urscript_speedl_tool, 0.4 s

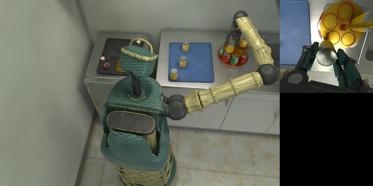R 564 1373 1309, -1 100 0, 94 1 -34, 50. Base. Camera 1602, -6 83 55, 100 8 0

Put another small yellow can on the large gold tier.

speedl(in_tool([0.094, 0.166, 0.000, 0.00, -0.01, -0.29]), a=5)
rq_move(163)
set_base([0.000, 0.000, 0.000])
